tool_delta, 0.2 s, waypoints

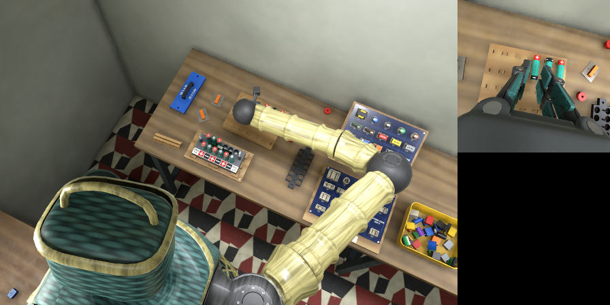R 131 1388 688, 28 85 45, 85 0 -53, 22. Base. Camera 2269, 1 94 35, 100 -1 0

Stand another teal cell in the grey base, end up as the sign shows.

R503502509504517494500 B500500500
